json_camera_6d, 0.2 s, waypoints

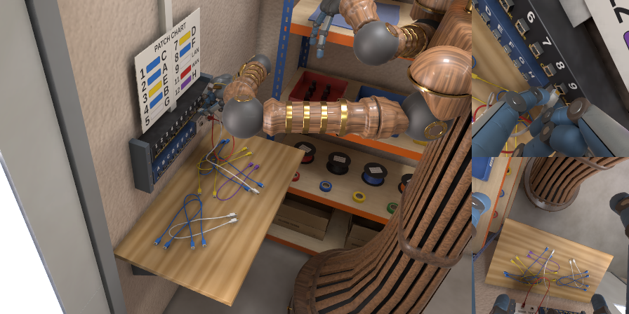R 349 -378 1455, 8 87 49, -71 40 -58, 195, tips 0 -110 179, 109 0 179, 0 109 179, -109 0 179. L -114 -179 1602, -68 43 59, -71 -58 -40, 0, tips 0 -21 148, 14 -1 182, 0 25 104, -14 -2 182. Base. Camera 1254, 5 -75 -66
{"right": {"position": [0.349, -0.378, 1.455], "rotation": [0.701, 0.301, -0.646, -0.708, 0.399, -0.583], "gripper": 0.195, "thumb": [0.000, -0.110, 0.179], "index": [0.109, 0.000, 0.179], "middle": [0.000, 0.109, 0.179], "ring": [-0.109, 0.000, 0.179]}, "left": {"position": [-0.114, -0.179, 1.602], "rotation": [-0.165, 0.693, -0.702, -0.712, -0.576, -0.401], "gripper": 0.000, "thumb": [0.000, -0.021, 0.148], "index": [0.014, -0.001, 0.182], "middle": [0.000, 0.025, 0.104], "ring": [-0.014, -0.002, 0.182]}, "base": [0.000, 0.000, 0.000]}

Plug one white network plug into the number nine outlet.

{"right": {"position": [0.349, -0.378, 1.455], "rotation": [0.701, 0.300, -0.646, -0.708, 0.399, -0.583], "gripper": 0.195, "thumb": [0.000, -0.110, 0.179], "index": [0.109, 0.000, 0.179], "middle": [0.000, 0.109, 0.179], "ring": [-0.109, 0.000, 0.179]}, "left": {"position": [-0.116, -0.180, 1.602], "rotation": [-0.166, 0.693, -0.701, -0.711, -0.577, -0.402], "gripper": 0.000, "thumb": [0.000, -0.026, 0.140], "index": [-0.001, -0.001, 0.174], "middle": [0.000, 0.025, 0.111], "ring": [-0.002, -0.002, 0.175]}, "base": [0.000, 0.000, 0.000]}
